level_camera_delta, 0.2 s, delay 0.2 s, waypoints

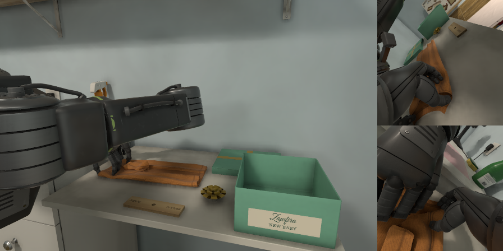R -248 311 806, 0 100 0, -87 0 50, 38, tips 13 14 105, 17 65 105, 3 65 105, -10 66 102, -23 66 91. L -274 311 708, 5 100 0, -99 5 13, 38, tips 13 -14 104, 18 -65 105, 4 -64 105, -10 -65 102, -23 -67 92. Base. Camera 326, 0 22 97, 100 2 0

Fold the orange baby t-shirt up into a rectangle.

R503502499500500500495t500506499i500496500m500499500r500494500l500495500 L502502499500500500496t501494499i500503500m500501500r500506500l500506500 B501500501
